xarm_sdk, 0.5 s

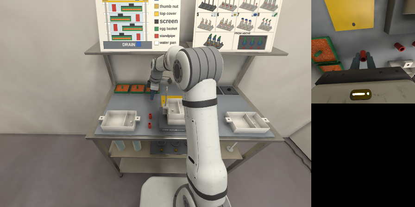R 604 192 77, -1 18 -98, -100 -1 1, 19. Base. Head 1 43. Camera 7 152 572, 73 2 -68, 2 -100 0
arm.set_servo_cartesian([604.0, 191.7, 77.2, 179.6, 10.1, -89.2])
arm.set_gripper_position(147)
base.move(0.0, 0.0, 0.0)
head.move(1.4, 43.1)

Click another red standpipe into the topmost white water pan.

arm.set_servo_cartesian([590.0, 184.7, 96.8, 179.6, 10.1, -85.4])
arm.set_gripper_position(3)
